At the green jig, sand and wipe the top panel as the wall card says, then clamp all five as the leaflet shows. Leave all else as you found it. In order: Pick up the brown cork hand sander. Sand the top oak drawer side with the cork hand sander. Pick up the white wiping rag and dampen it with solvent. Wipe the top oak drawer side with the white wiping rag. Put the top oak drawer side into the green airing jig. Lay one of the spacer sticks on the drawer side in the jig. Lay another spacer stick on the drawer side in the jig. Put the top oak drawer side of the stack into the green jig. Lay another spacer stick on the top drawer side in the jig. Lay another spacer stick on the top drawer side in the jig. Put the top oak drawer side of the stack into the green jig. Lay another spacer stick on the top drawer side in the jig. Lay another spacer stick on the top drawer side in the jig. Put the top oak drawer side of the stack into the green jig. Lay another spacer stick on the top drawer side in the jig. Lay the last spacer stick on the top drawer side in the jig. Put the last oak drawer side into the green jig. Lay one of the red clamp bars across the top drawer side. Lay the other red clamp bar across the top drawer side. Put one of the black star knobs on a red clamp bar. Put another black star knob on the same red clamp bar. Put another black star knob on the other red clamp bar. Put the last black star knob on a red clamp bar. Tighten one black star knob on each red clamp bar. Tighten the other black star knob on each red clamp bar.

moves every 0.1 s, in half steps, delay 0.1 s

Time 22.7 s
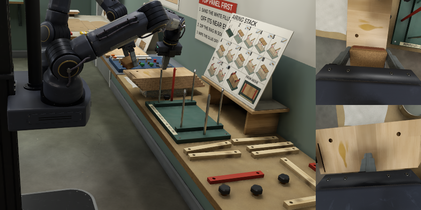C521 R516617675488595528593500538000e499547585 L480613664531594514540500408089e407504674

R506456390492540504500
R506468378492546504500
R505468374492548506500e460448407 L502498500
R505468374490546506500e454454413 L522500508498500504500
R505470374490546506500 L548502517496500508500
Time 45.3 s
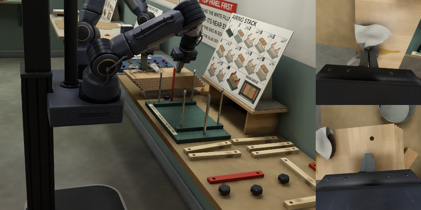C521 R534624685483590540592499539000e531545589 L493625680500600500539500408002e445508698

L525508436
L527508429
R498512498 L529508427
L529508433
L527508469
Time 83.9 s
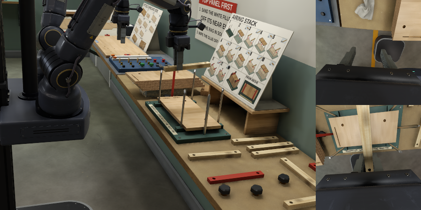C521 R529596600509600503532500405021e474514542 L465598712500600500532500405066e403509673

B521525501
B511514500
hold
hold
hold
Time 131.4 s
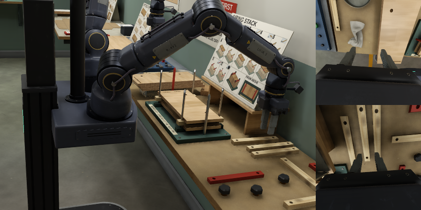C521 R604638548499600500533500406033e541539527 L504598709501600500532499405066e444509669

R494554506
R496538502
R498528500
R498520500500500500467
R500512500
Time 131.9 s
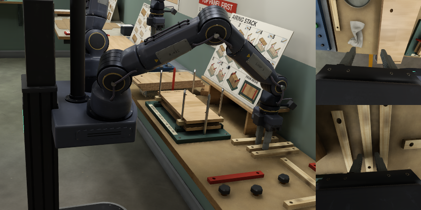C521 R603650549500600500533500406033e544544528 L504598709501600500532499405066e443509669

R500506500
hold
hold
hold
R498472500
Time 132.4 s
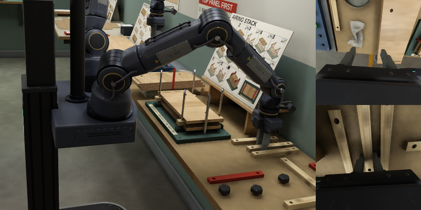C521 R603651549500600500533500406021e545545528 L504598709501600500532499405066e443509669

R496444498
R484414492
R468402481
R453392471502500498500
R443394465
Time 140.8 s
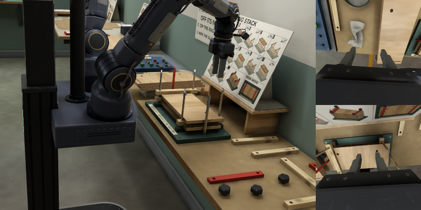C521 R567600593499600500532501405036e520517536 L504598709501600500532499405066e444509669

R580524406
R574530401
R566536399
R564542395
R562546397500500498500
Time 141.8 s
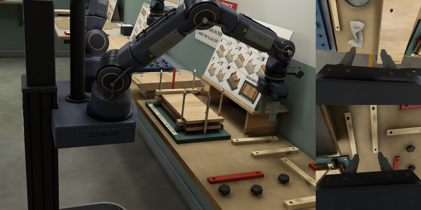C521 R602620543499600500532501405050e533531520 L504598709501600500532499405066e443509669

R515510474
hold
R498498500
hold
hold
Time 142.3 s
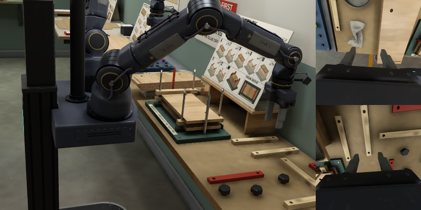C521 R605622538500600500532500405050e535534518 L504598709501600500532499405066e444509669

hold
R498498502
R498498504
hold
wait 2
R496520500500500500494
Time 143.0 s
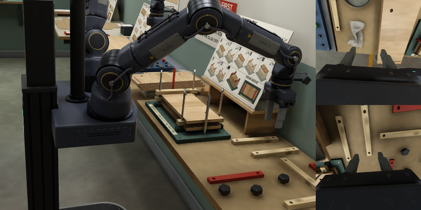C521 R605622539500600500532500405050e535534519 L504598709501600500532499405066e444509669

R496544500500498500500
R496572500
R498584500
R498582498500498498500
R498570498
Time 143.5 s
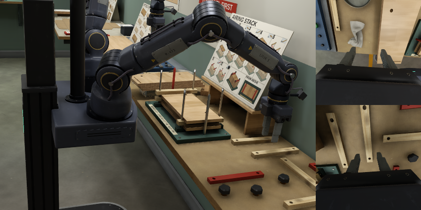C521 R605637539499600500533500406044e539539519 L504598709501600500532499405066e444509669

R498554500
R498542500
R498528500
R498520500500500500460
R498510500500500500460
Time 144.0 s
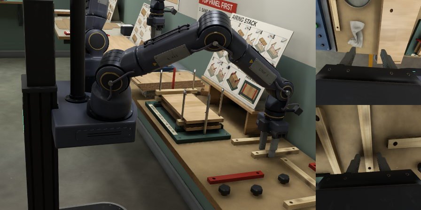C521 R605650539500600500534500406044e544546519 L504598709501600500532499405066e443509669

R498504498500500500460
R498500498500500500460
hold
hold
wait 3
R498470500
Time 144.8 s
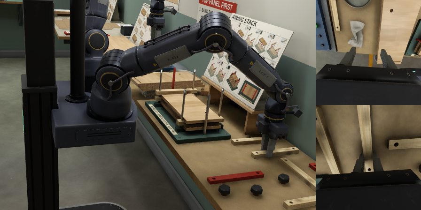C521 R605651539500600500534500406021e544547519 L504598709501600500532499405066e444509669

R494440502
R470414507500500498500
R440408515500500498500
R416406520502502496500e422416484
R404410522502502496500
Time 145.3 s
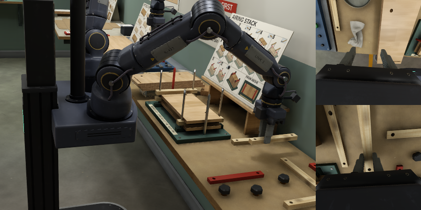C521 R597633541502600500534500406021e531530518 L504598709501600500532500405066e443509669

R397414524502500496500
R395414526502500498500
R397418524502500498500
R400418522502500496500
R402418522502502496500
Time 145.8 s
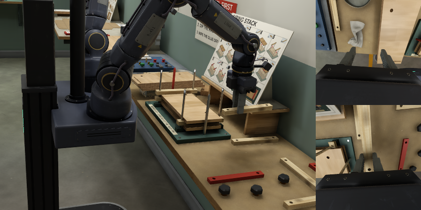C521 R574614546505600502533500406021e510515515 L504598709501600500532499405066e444509669

R406422522
R426442516502500500500
R450460511502500500500
R474478505
R490492502500500500500
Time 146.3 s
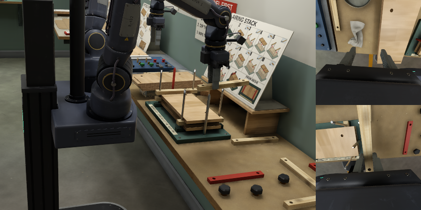C521 R553596551508600503532500405021e485508514 L504598709501600500532499405066e444509669

R496498500
hold
R496498504
R486502522500500502500
R475508544498500504500
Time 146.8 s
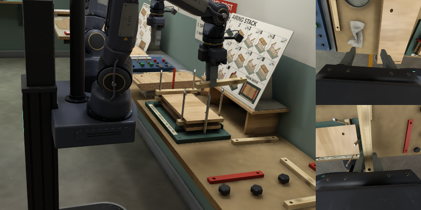C521 R552596552508600503533500405021e484508514 L504598709501600500532499405066e444509669

R461514569498500508500
R454516581498500510500
R461524569498500508500
R471530547498500506500
R484530522
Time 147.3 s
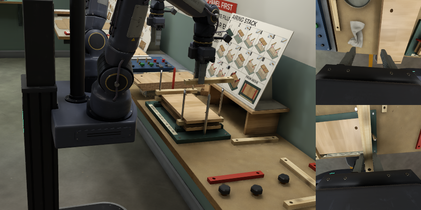C521 R543600568502600500532500405021e493509516 L504598709501600500532499405066e444509669

R494526506
R500524500
R500520498
R498512498
hold
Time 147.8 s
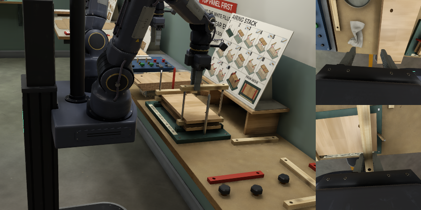C521 R542607571500600500532500405021e498510518 L504598709501600500532499405066e444509669

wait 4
R500498498
hold
hold
hold
R498526498
R498552498
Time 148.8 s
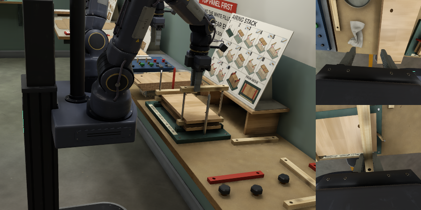C521 R542609571500600500532500405021e500510518 L504598709501600500532499405066e444509669

R498572498
R500574500
R498572498
R498562498
R498546498
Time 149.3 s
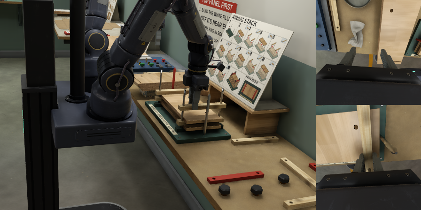C521 R542628571500600500533500405021e512514523 L504598709501600500532499405066e444509669

R498530500500500500515
R498514500e516510500
R498504498
R498500498
hold
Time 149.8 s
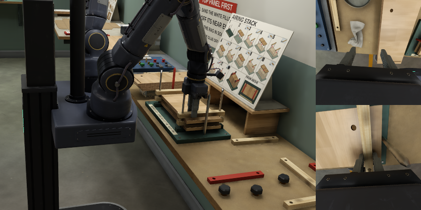C521 R542632571500600500533500405030e516516524 L504598709501600500532499405066e444509669

hold
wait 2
R498474498 L516498482500514498500
R498444498 L537496461498532496500
R500414498 L557494439498548494500
R500394500 L570494425498560492500
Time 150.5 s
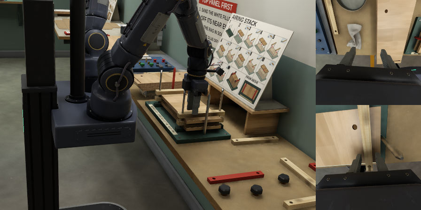C521 R542627571500600500532500405036e512514522 L508598706502600499522499402066e444509669

R494384502504500504500 L580492418496568492500
R486392508508498510500 L582492416496570492500
R470426521520498524500 L582492416496570492500
R455460535531496539528 L582494414496570490500
R453478547539494543500 L582494414496570490500
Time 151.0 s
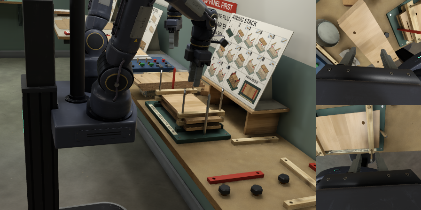C521 R539601573492599507533509406036e495509517 L529597685506600494463496407066e454511670

R461478553543494539500 L582492416496570490500
R473474555549496533500 L578492420496568490500
R483470556553500529500 L570494423498562492500
R497468554556502523500 L555494439498548494500
R511466552558506519500 L539494457498534494500
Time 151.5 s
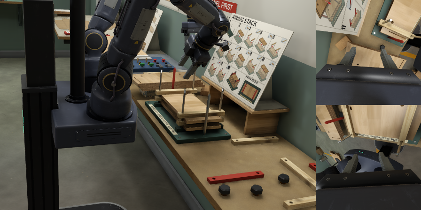C521 R530594588459578547525559423064e502512515 L551595662507599486413499450066e472517670

R527470549558510513500 L518496478498518496500
R539474545558516509500
R553482535554524503500e547534473
R565490525550530499500
R578502514544534495500
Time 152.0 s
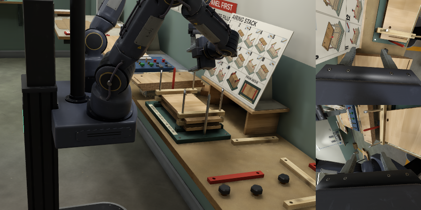C521 R539588598461545580512589456064e510517511 L555595658507598484408500460066e475518670

R582514506538538495500
R570518497528534495500
R550518495518526494500
R524510496508514496500
R506504500502506500500
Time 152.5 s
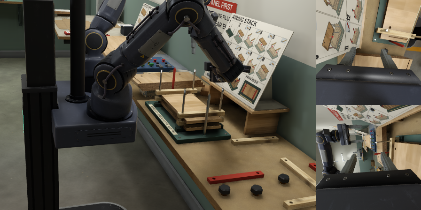C521 R558591600490518598508598483064e521529503 L555595658507598484408500460066e474518670

hold
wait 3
R496498500
R496498502
hold
hold
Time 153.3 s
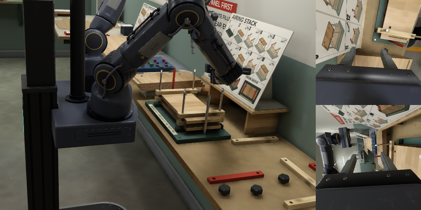C521 R558591600491518598507598483064e520528503 L555595658507598484408500460066e474518670

hold
B498502500
B493508500
B484516500
L494498504 B476525500
B468532500
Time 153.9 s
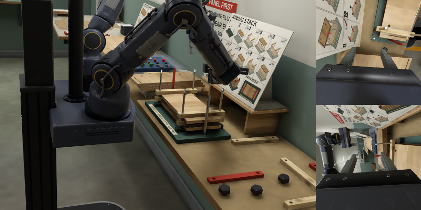C521 R553592602491518598507598483064e513528507 L550595660507598484408500460066e467518674

B463538500
B458543500
B454547500
B453548500
B451549500
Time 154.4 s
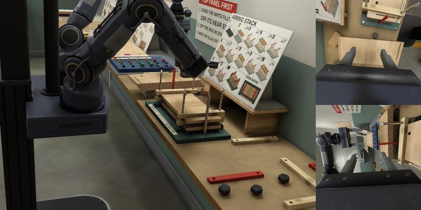C521 R529591615491518598508598483064e491528517 L526595673507598484408500460066e445518685

B455546500
B457543500
B462539500
B469532500
B477525500
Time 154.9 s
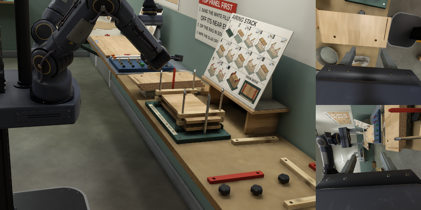C521 R497591630491518598508598483064e458529534 L494595688508598484408500460066e412518701

B485516500
B493507500
hold
hold
hold
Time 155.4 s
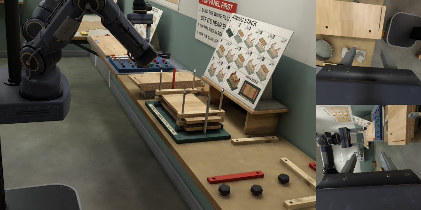C521 R491591634491518598507598483064e453529536 L488595692507598484408500460066e407518704

R494496500
hold
hold
hold
L514506504
